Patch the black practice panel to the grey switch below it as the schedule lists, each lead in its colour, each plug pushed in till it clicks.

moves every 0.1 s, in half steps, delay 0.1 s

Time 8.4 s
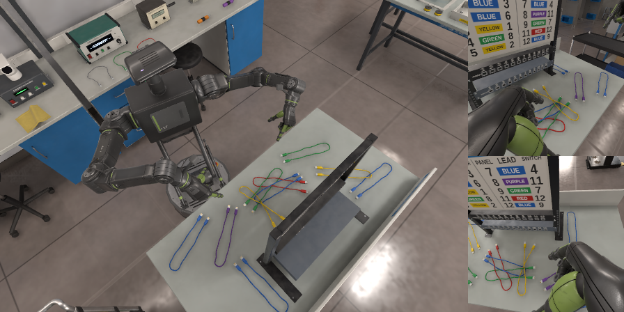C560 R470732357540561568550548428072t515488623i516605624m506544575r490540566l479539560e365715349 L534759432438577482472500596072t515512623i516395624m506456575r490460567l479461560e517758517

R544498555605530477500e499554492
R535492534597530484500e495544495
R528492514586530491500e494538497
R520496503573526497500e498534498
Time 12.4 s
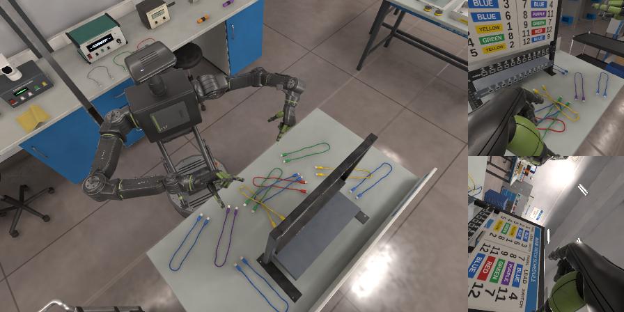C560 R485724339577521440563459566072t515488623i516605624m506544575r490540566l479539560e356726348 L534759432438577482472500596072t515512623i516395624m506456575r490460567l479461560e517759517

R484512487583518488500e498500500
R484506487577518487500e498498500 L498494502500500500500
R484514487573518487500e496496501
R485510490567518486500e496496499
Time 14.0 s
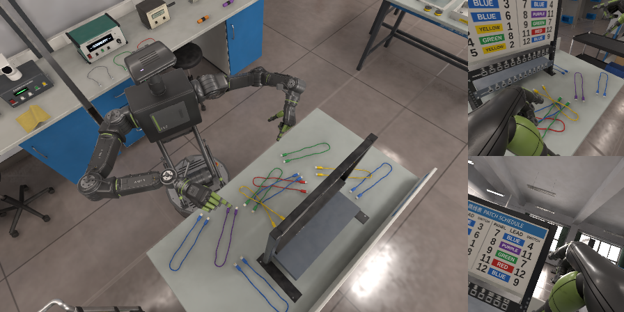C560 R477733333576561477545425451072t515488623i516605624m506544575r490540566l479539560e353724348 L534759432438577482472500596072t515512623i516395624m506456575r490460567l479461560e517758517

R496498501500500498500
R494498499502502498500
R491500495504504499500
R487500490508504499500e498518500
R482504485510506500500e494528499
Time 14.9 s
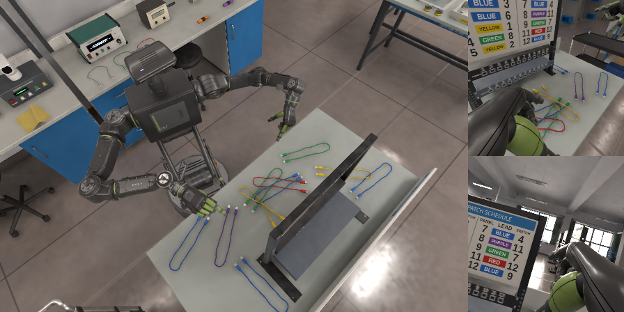C560 R471735328575563478539432437072t515488623i516605624m506544575r490540566l479539560e349734348 L534759432438577482472500596072t515512623i516395624m506456575r490460567l479461560e517758517

R450526470526514502500e474548508
R442526469526514504500e474546510
R436542468527516506500e468554513
R430544471529514508500e467556517
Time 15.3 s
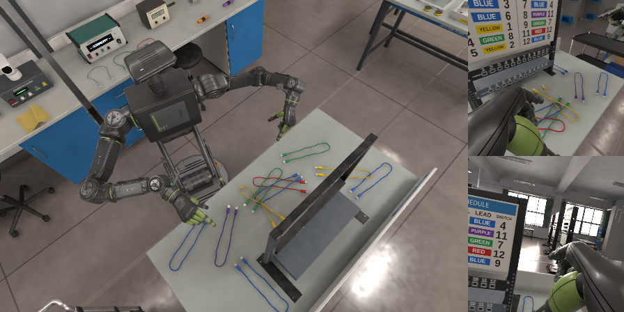C560 R460741321571568483532447422072t515488623i516605624m506544575r490540566l479539560e343744351 L534759432438577482472500596072t515512623i516395624m506456575r490460567l479461560e517758517

R420546478531512509500e462556523
R412552483533510511500e458554526
R406554490534506513500e455550530
R401554497534502515500e452546533
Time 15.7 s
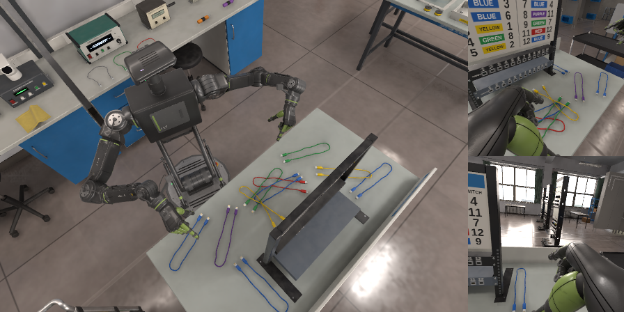C560 R443752317565576494528469409072t515488623i516605624m506544575r490540566l479539560e333756356 L534759432438577482472500596072t515512623i516395624m506456575r490460567l479461560e517758517

R396552506532500515500e450542537
R392550518530496515500e447540543
R391544526528492514500e447534545
R392538534526488514500e446526547
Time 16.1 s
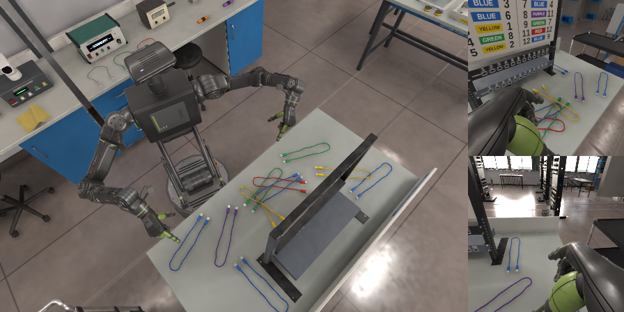C560 R420764320556581513531494405072t515488623i516605624m506544575r490540566l479539560e322765366 L534759432438577482472500596072t515512623i516395624m506456575r490460567l479461560e517758517

R393530540525486512500e446520547
R394522545521484511500e448514549
R396514543519482509500e450510547
R401506538516482504500e455504546
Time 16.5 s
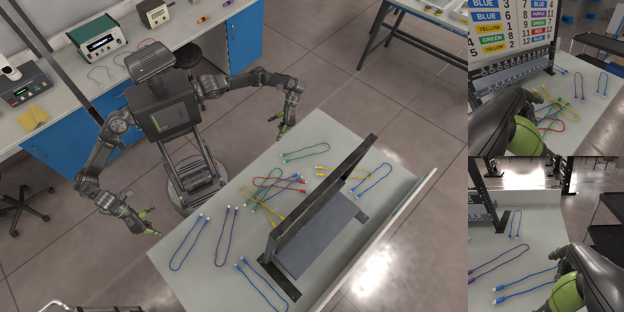C560 R397770329547582532540512409072t515488623i516605624m506544575r490540566l479539560e310768377 L534759432438577482472500596072t515512623i516395624m506456575r490460567l479461560e517757517

R408500531512482500500e457502544
R414494523509486497500e461498543 L498498500
R417492516505490495500e463496543
R422488510501492492500e465494541
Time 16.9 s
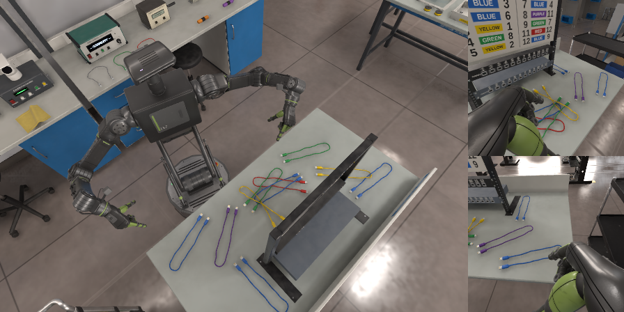C560 R378770336544579543550518415072t515488623i516605624m506544575r490540566l479539560e302768387 L534759432438577482472500596072t515512623i516395624m506456575r490460567l479461560e517757517

R426486507499494492500e468492538
R430484506497496491500e470490536
R435482504495496491500e473486532
R441480503495496491500e478486527
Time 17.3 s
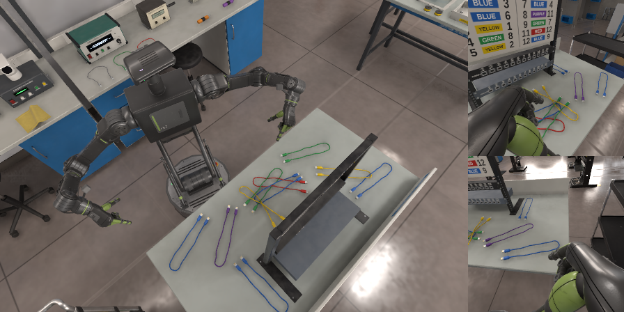C560 R362767338547577543555513417072t515488623i516605624m506544575r490540566l479539560e295766395 L534759432438577482472500596072t515512623i516395624m506456575r490460567l479461560e517758517

R447478504495496493500e480484523
R453478505495496495500e481484521
R459480506493496495500e483486520
R465482505493498495500e485488518
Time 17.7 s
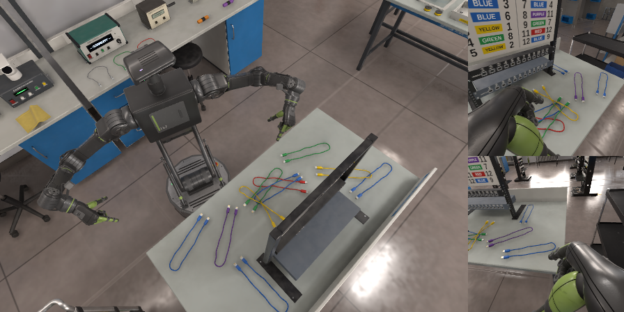C560 R351763339550576541557506418072t515488623i516605624m506544575r490540566l479539560e291764400 L534759432438577482472500596072t515512623i516395624m506456575r490460567l479461560e517758517

R471482506494498497500e488488514
R477484505496498497500e490488511
R484488502496498497500e495492507
R488492500e497496504
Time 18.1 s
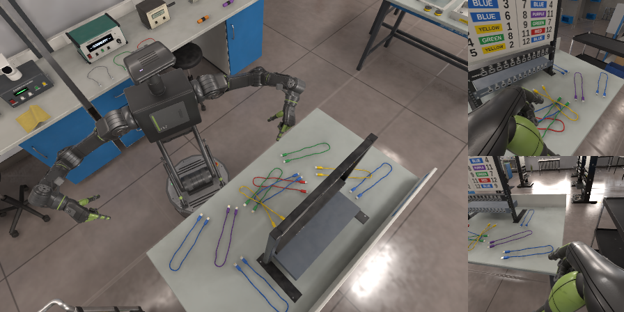C560 R345759340552576538558501419072t515488623i516605624m506544575r490540566l479539560e289761403 L533759432438577482472500596072t515512623i516395624m506456575r490460567l479461560e517757517

R494496501498500500500e497498504
R498498502
hold
R500498500
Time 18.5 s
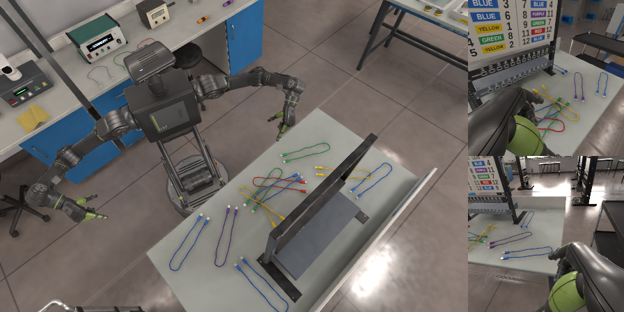C560 R344759340552577537559500419072t515488623i516605624m506544575r490540566l479539560e289761403 L533759432438577482472500596072t515512623i516395624m506456575r490460567l479461560e517758517

hold
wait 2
R502500498
hold
R502500500
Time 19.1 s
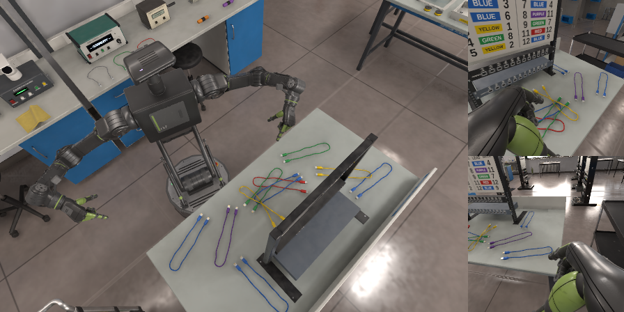C560 R345759340552577538559500419072t515488623i516605624m506544575r490540566l479539560e289761403 L534759432438577482472500596072t515512623i516395624m506456575r490460567l479461560e517758517

hold
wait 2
B501503502
B502509509
B504519518
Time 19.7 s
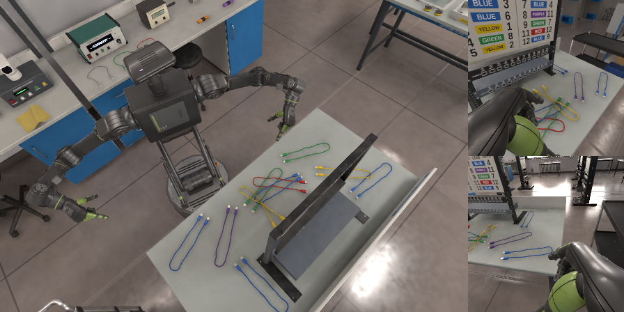C560 R345759340552577538559500419072t515488623i516605624m506544575r490540566l479539560e291761402 L534758433439577482472500596072t515512623i516395624m506456575r490460567l479461560e518758519

B506529527
B508538535
B509545543
B510552549
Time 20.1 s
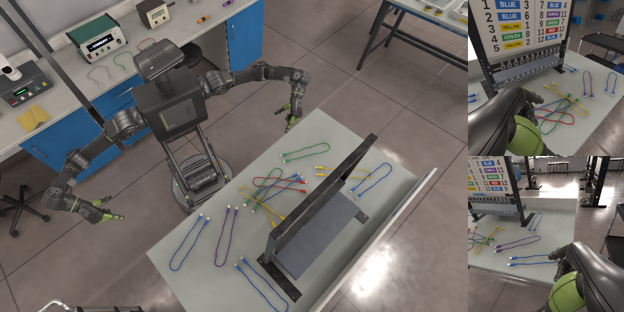C560 R370759339548577542566500425072t515488623i516605624m506544575r490540566l479539560e313761395 L549759448440577476463500593072t515512623i516395624m506456575r490460567l479461560e527758534

B510557553
B510560556
B511562559
B511563559
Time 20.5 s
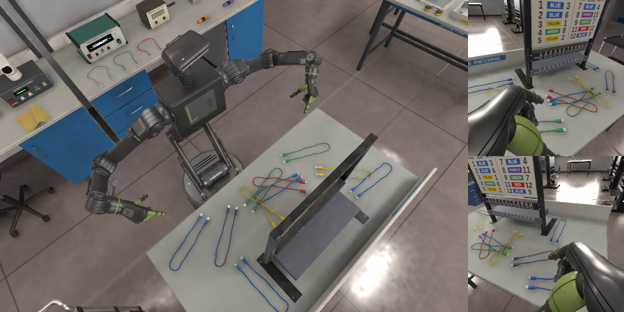C560 R414759342541577550577500437072t515488623i516605624m506544575r490540566l479539560e350761389 L574759480445577467449500586072t515512623i516395624m506456575r490460567l479461560e538758562

B511563558
B511560556
B510556553
B509550547
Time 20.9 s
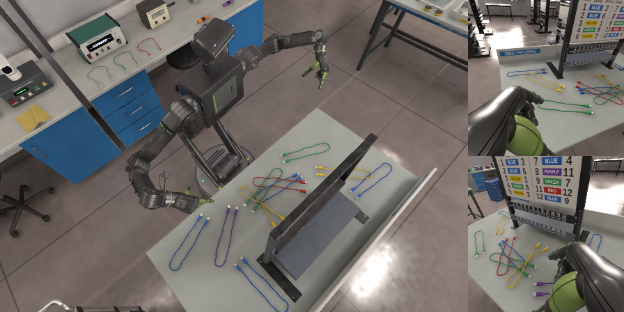C560 R461759355531577556587500451072t515488623i516605624m506544575r490540566l479539560e388761389 L594759518451577458435500576072t515512623i516395624m506456575r490460567l479461560e544758592

B508544541
B507536534
B506527526
B504517516
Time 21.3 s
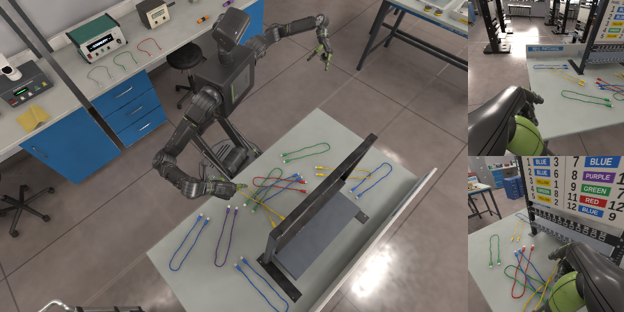C560 R490759368525577559592500461072t515488623i516605624m506544575r490540566l479539560e411761393 L603759546457576452426500567072t515512623i516395624m506456575r490460567l479461560e545758610

B502508507
hold
hold
hold
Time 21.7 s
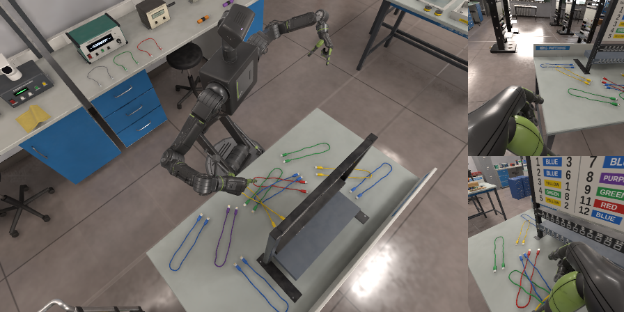C560 R495759370524577560593500463072t515488623i516605624m506544575r490540566l479539560e414761394 L604759550458577452425500566072t515512623i516395624m506456575r490460567l479461560e545758613

hold
hold
R511506506500502500500t500509501i499491501
R521518509500506500500t500512501i500489501
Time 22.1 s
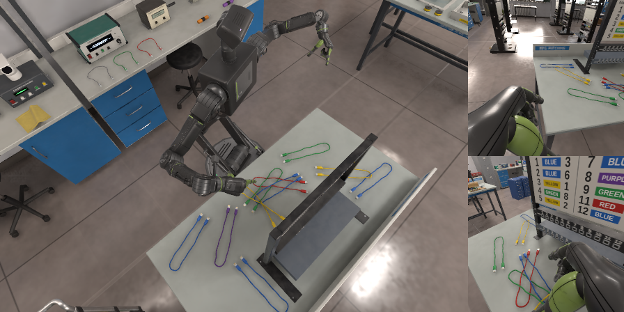C560 R495759370524577560593500463072t515488623i516605624m506544575r490540566l479539560e414761394 L604759550458577452425500566072t515512623i516395624m506456575r490460567l479461560e545758613

R538536518500512500500t500513501i500487501
R555550525500518500500t500512500i500487500
R567560528500522500500t500513500i500486500
R570562531498522500500t500513500i500487500
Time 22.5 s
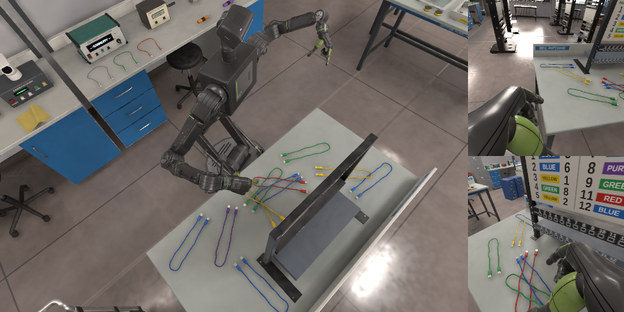C560 R505768374529577557589500454047t515504624i515588625m506544575r490540566l479539560e413766396 L604759550458577452425500566072t515512623i516395624m506456575r490460567l479461560e545758613

R572564533498522500500t500512500i500487500
R572564533500524500500t500511500i500488500
R572562531500524498500t500509500i500490500
R570562531498524498500t500509500i500496500
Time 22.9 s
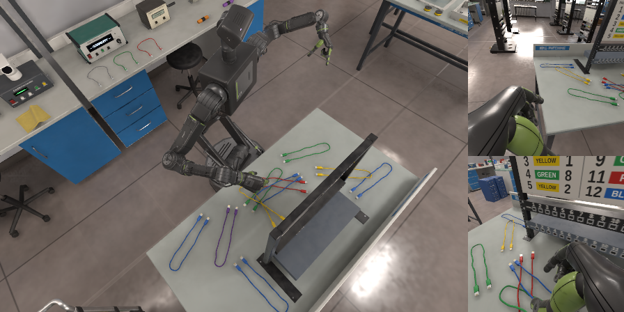C560 R521782381538577552580501440024t515519624i515572625m506544574r490540566l479539560e415768397 L604759550458577452425500566072t515512623i516395624m506456575r490460567l479461560e545758613

R570564531498524500500t500498500
R570564531498522500500t501508498i501489498m500500498r500500499l500500499
R570562529498522500500t500503500i500498500m500500499r500499500l500501500
R568560529500522500500t501513497i501490497m500500499r500500499l500500499
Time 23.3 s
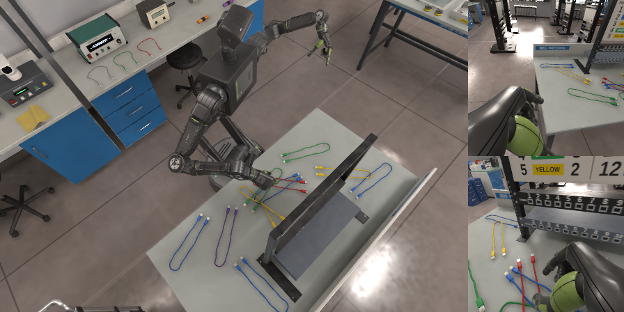C560 R536796388546577545570500428015t515525624i516565625m506544573r490540566l479539559e425777398 L604759550458577452425500566072t515512623i516395624m506456575r490460567l479461560e545758613

R565556528500520500500t499500501i499504501m500500501r500500501l500500501
R559554527498516500500t500507498i500493498m500500499r500501499l500500499
R555552525498514500500t499496501i499504501m500500501r500500501l500500501
R553548524500514498500t500497501i500504501
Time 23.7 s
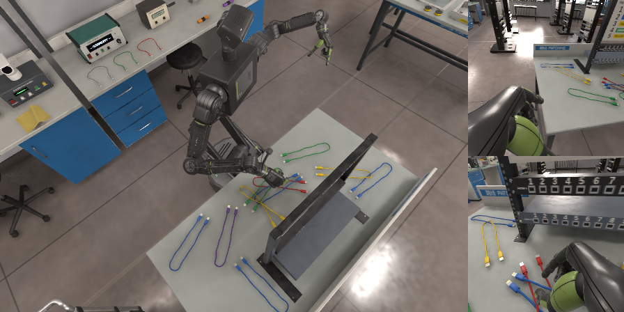C560 R550808393551577538560500420007t515531623i516562624m506544573r490540566l478539559e438792406 L604759550458577452425500566072t515512623i516395624m506456575r490460567l479461560e545758613

R551546524500514498500i499506502
R545542521498512500500
R532532515498510500500t500499500
R519520509500506500500
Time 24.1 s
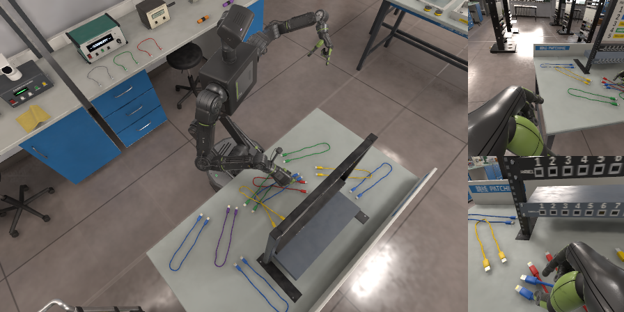C560 R561817398555577533552500415014t515527624i515567626m506544574r490540567l478539560e448800416 L604759550458577452425500566072t515512623i516395624m506456575r490460567l479461560e545758613

R507508505
hold
hold
R498498498
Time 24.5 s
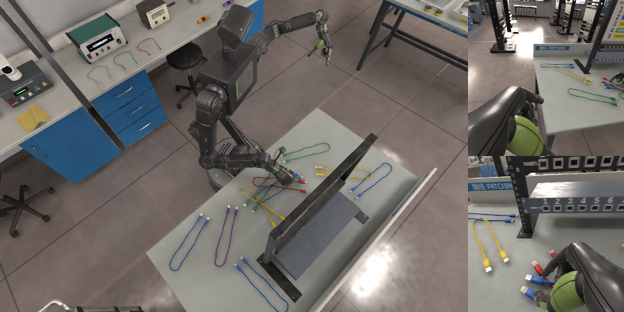C560 R563819399555577533551500414014t515526624i515567626m506544574r490540567l478539560e450801417 L604759550458577452425500566072t515512623i516395624m506456575r490460567l479461560e545758613

R500500498t500504500i500496500
R512506498t501505499i501494498r500500499l501500499
R526512500500498500500t500504500i500496499l501500500
R542518500t500504499i501494498l500500499
R550524502500496500500t500500501i500501501l500500501
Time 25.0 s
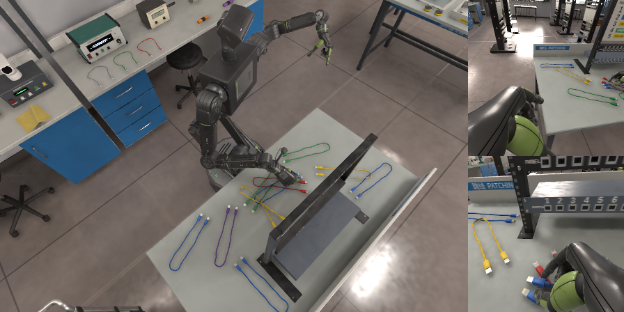C560 R567821399555577533551500414007t515531624i516562625m506544574r490540566l479539559e455801417 L604759550458577452425500566072t515512623i516395624m506456575r490460567l479461560e545758613

R536526499t500504499i500497499m500500499l500500499
R518526499t500498501i499503501m500500501l501500500
R504520499t499499500i499502501m500500501
R498512500500500498500m500500501l500500501
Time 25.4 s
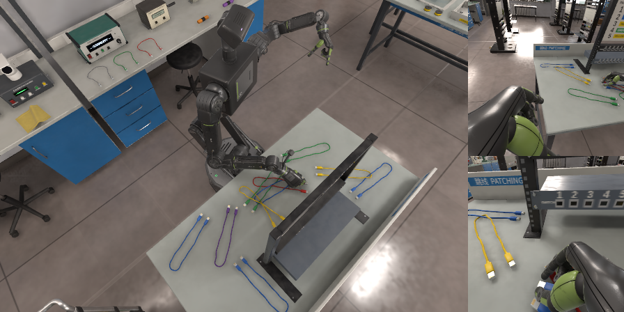C560 R575827399554577534553500415005t516532624i516561625m506543574r490540566l479539559e460802418 L605759550458577452425500566072t515512623i516395624m506456575r490460567l479461560e545758613

R496512501
hold
Rt498498501i499502501
hold
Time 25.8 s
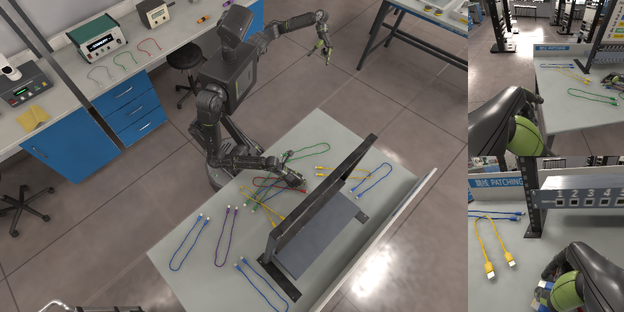C560 R575827399556576533553499415005t516532624i515561625m506543575r490540566l479539560e460802418 L604759550458577452425500566072t515512623i516395624m506456575r490460567l479461560e545758613

Rt497498501i499503501
R496512501
R494508501t497497500i499504500
R492502501
R486502498
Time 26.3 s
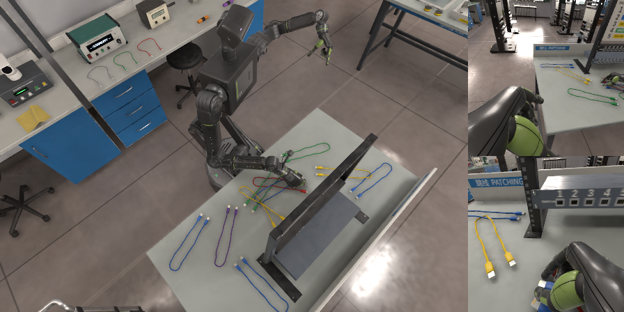C560 R574827399555576534553499415007t516532624i515563625m506544575r490540566l479539560e460802418 L604759550458577452425500566072t515512623i516395624m506456575r490460567l479461560e545758613

R481502493t497497500
R479502491
R479502489
R483502491t499502500i500498500m500500499
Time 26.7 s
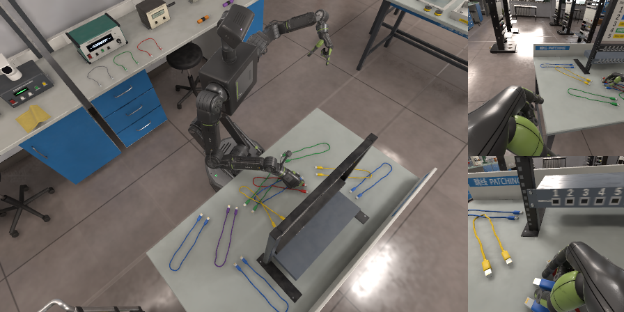C560 R571827398555576534553500415009t515529624i515564625m506544575r490540566l479539560e457801417 L604759550458577452425500566072t515512623i516395624m506456575r490460567l479461560e545758613

R489502494t500509498i501492498m500500497r500500499l500500498
Rt501514496i502486496r500500497l501500497
Rm500500497
Rt500504499i501497499m500500497r500500497l501501497
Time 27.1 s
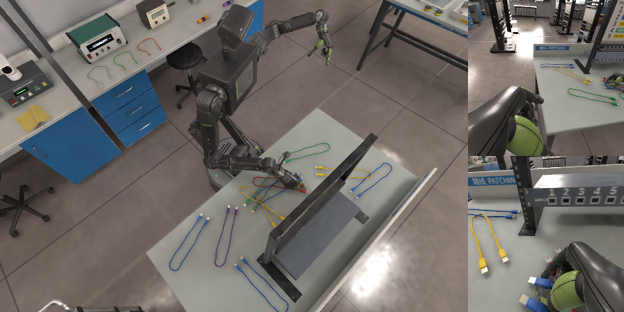C560 R570827397555577534553500415002t516535623i516559624m506544572r490540563l479539557e455801417 L604759550458577452425500566072t515512623i516395624m506456575r490460567l479461560e545758613

Rt499498501i500501501m500500497r500500497
Ri500502501m500500497r500501498l500500498
Rm500500499
R498500498t499499500m500500501r500501501l500500501
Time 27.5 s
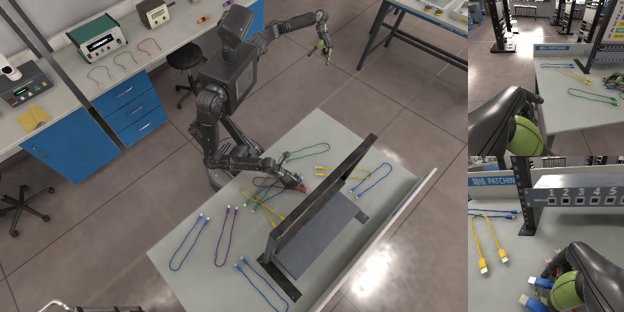C560 R570827397555577534553500415004t516533624i516561625m507544569r490541561l479540555e455801417 L604759550458577452425500566072t515512623i516395624m506456575r490460567l479461560e545758613

Rt499500500i500499500m500500502r500500502l500500502
R496500497m500500503r500500503
R493498495t499502500l500500502
Rt499506498i500495498m499500500r499500500l501500500
Rm500500497r500500497l500500498
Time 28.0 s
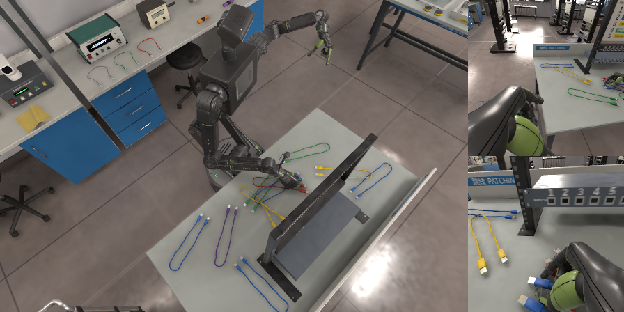C560 R569827396555577534553500415004t516533624i516560625m507544572r490541564l479540557e455801417 L604759550458577452425500566072t515512623i516395624m506456575r490460567l479461560e545758613

R498500500t499504499i500496499
R498504500t500503500r500501498
R498508500
R498512500
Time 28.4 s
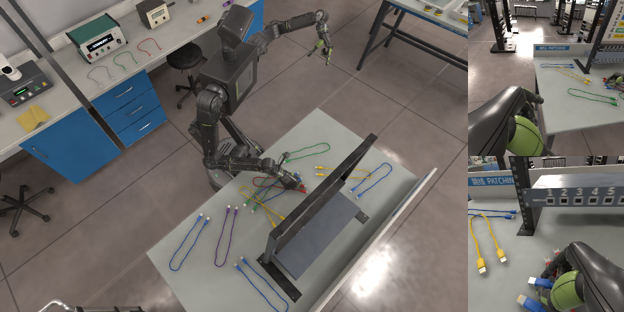C560 R569827396555576534553500415003t516534624i516559625m507544569r490541561l478540555e455801417 L604759550458577452425500566072t515512623i516395624m506456575r490460567l479461560e545758613

hold
Rt499505499i501496499m500500499r500500499l501501499
R498512500m500500498
Rt499506498i501495498r500500498l500501498
Rt498507498i500493498m500500498r500501498
R498508500t498512496i501488496
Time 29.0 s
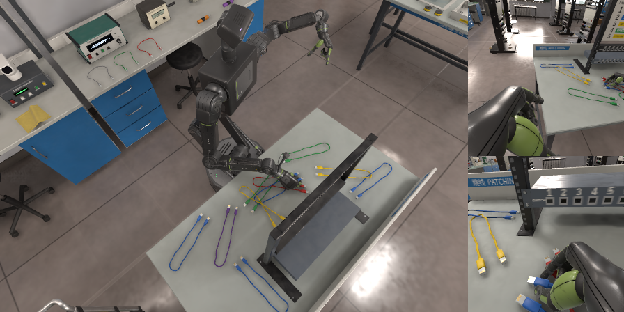C560 R569827396555576534553499415002t517534624i516559625m507544567r490541559l479541554e455801417 L604759550458577452425500566072t515512623i516395624m506456575r490460567l479461560e545758613

R498502500t499516494i502485494m500501498r500501498l500501499
R498502500m500501498l500501498
Rt500516494i503484494m500501498r499501498
Rm500500498
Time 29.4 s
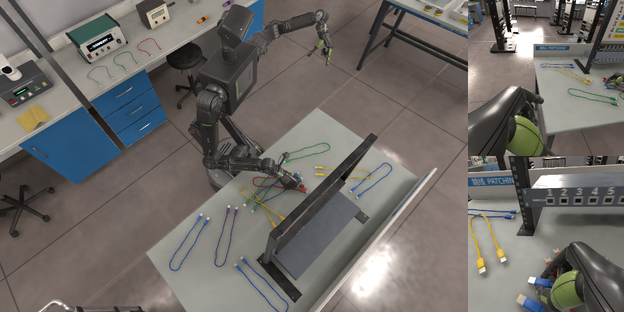C560 R569827396555576534553500415002t516535624i516559625m507545565r490542557l478542552e455801417 L604759550458577452425500566072t515512623i516395624m506456575r490460567l479461560e545758613

hold
R498500500
R498494500
R498484500t500514496i502486495r500500499
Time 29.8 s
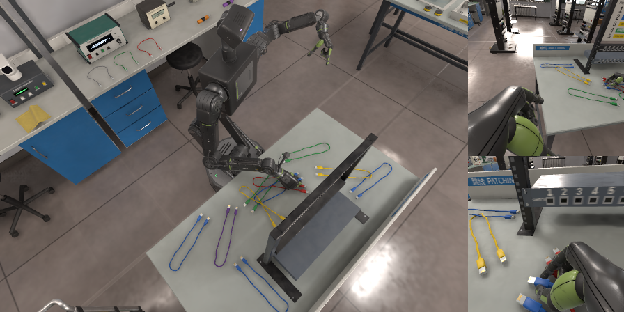C560 R569827397555577534553500415001t516535624i516559625m507545563r489543556l478542551e455801417 L604759550458577452425500566072t515512623i516395624m506456575r490460567l479461560e545758613

R498468498500502500500t500508498i501491497m500500499
R496456497500504500500t500506499i501493498
R495456495500512500500
R491464491500520500500m500500501
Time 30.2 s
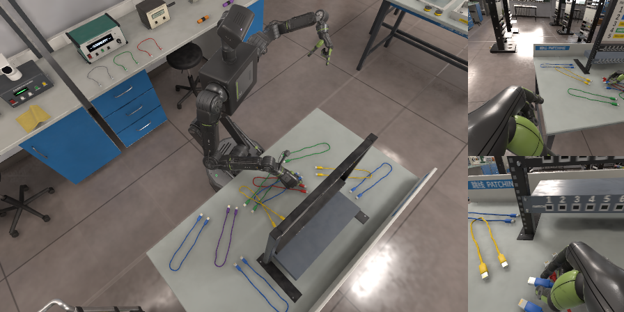C560 R569820396555577532550500414003t515534624i516559625m507545562r490543556l478542551e456801417 L604759550458577452425500566072t515512623i516395624m506456575r490460567l479461560e545758613

R490472488500528500500r500500501
R488478486500534500500
R486480486500538500500t501509497i501491497
R484482485500538500500t501511497i501490497
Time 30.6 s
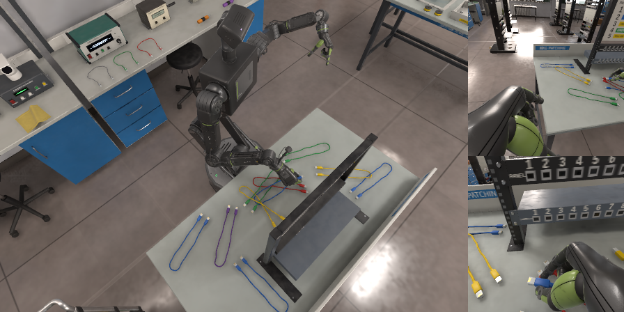C560 R567815393561577520530500405003t515535624i516559625m507545563r490543557l478542551e459804425 L604759550458577452425500566072t515512623i516395624m506456575r490460567l479461560e545758613

R486482486498536500500t501512496i501488496r500500499e525510538
R486482486498536500500t502514495i502486495m500500499e523506522
R486480486500538500500t502513496i502487496e523500508
R488480486500538500500t501507498i501492498r500501499e525498498
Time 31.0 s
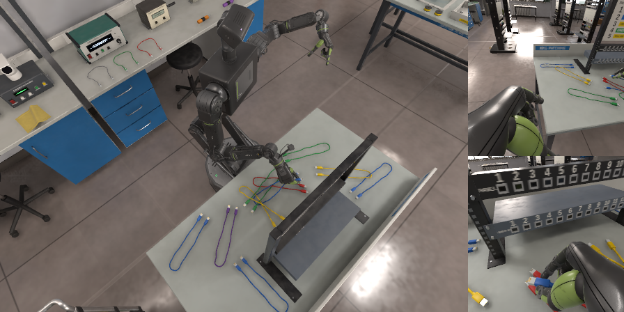C560 R564811389564577502503500400002t515536624i516559625m507545563r490543556l478542551e464806430 L604759550458577452425500566072t515512623i516395624m506456575r490460567l479461560e545758613

R488480484500536500500t501506498i501493498e528494492
R488482484500536500500m500500501r500500501e530494488
R487480482500536500500r500500501e533492485
R487482482500536502500e533488481
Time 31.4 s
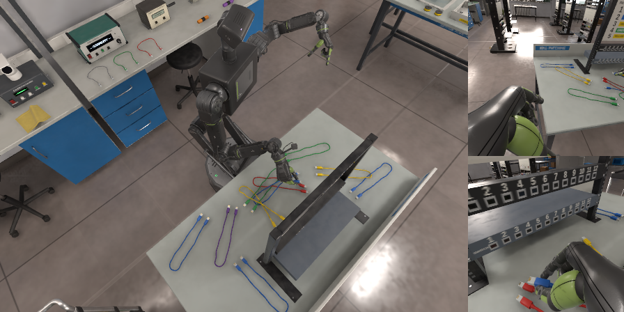C560 R562807386563576484476500403002t516535624i516559625m507545563r490543556l478542551e470804428 L604759550458577452425500566072t515512623i516395624m506456575r490460567l479461560e545758613

R487480480500538502500e536486479
R487480480498538500500e540488490
R487480482500536500500e542492502
R489480482500536500500
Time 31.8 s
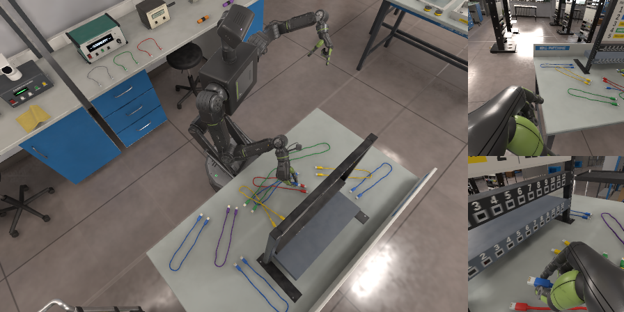C560 R559803381556576467450500414002t516535624i516559625m507545563r490543557l478542551e478802425 L604759550458577452425500566072t515512623i516395624m506456575r490460567l479461560e545758613

R489480480500536500500
R493484479500534500500
R502492472500526500500
R515502466500516500500
